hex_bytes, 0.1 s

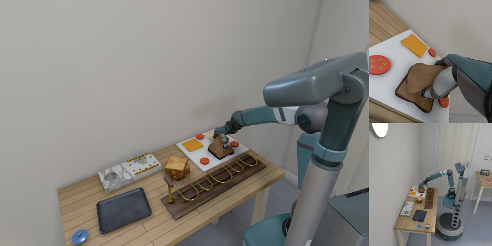R 157 686 935, 2 100 1, -46 0 89, 48, tips 15 15 124, 21 79 126, 4 78 125. Camera 731, -2 50 86, 100 4 0

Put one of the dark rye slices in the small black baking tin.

8157F780E80381881081F800800800800800800800800800
